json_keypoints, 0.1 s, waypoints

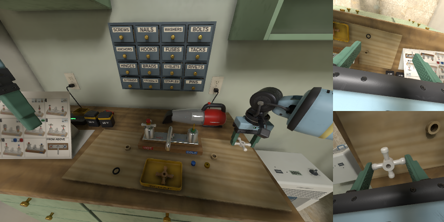R 554 -271 82, 0 0 -100, 1 100 0, 67. L 321 344 323, 0 0 -100, 0 100 0, 110. Base. Head 7 32. Camera 188 11 454, 84 11 -54, 12 -99 0
{"right": {"points": [553.8, -271.0, 202.5, 553.7, -314.5, 82.5, 554.2, -227.5, 82.5]}, "left": {"points": [320.4, 344.3, 443.2, 320.4, 409.3, 323.2, 320.6, 279.3, 323.2]}, "base": [0.0, 0.0, 0.000], "head": [0.125, 0.567]}

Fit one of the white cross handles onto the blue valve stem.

{"right": {"points": [557.1, -220.0, 262.5, 557.8, -259.7, 142.5, 557.5, -180.5, 142.5]}, "left": {"points": [320.7, 344.7, 442.9, 320.8, 409.7, 322.9, 321.0, 279.7, 323.0]}, "base": [-0.1, -0.1, 0.000], "head": [0.135, 0.555]}
